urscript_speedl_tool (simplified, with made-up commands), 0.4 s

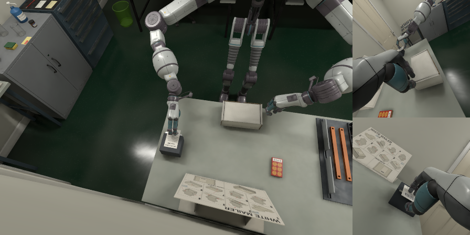R -128 1009 451, -9 81 -58, -13 -58 -80, 35, tips 21 28 153, 30 84 155, 6 83 154. L 416 938 505, -17 98 1, 98 17 -1, 8, tips 22 -44 153, 30 -72 155, 6 -72 154. Base. Camera 1094, -10 88 47, 99 12 0

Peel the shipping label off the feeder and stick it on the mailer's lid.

right: speedl(in_tool([-0.001, 0.010, 0.011, 0.00, 0.00, 0.00]), a=5)
right: rq_move(188)
right: set_thumb([0.000, 0.003, 0.000])
right: set_index([0.000, 0.000, 0.000])
right: set_middle([0.000, 0.000, 0.000])
left: speedl(in_tool([0.000, 0.000, 0.000, 0.00, 0.00, 0.00]), a=5)
left: rq_move(238)
left: set_thumb([0.000, 0.000, 0.000])
left: set_index([0.000, 0.000, 0.000])
left: set_middle([0.000, 0.000, 0.000])
set_base([0.000, 0.000, 0.000])
